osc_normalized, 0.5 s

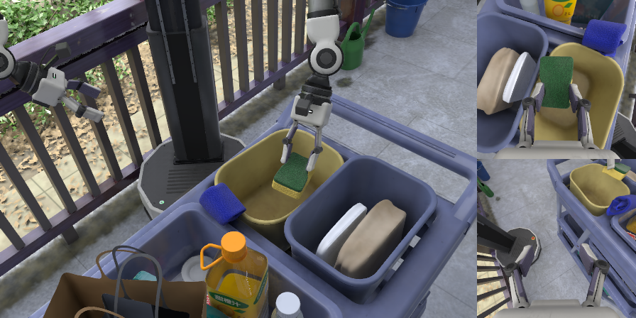R 580 -102 1105, -19 71 -68, 96 26 0, 80. L 721 341 1028, 50 -28 -82, -48 -88 1, 44. Camera 1373 235 1699, -70 -2 -71, 3 100 -6

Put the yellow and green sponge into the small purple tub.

[-0.001, 0.001, -0.001, 0.000, 0.000, 0.000, -0.66, 0.236, 0.630, 0.002, 0.003, -0.003, 0.553, 0.09]
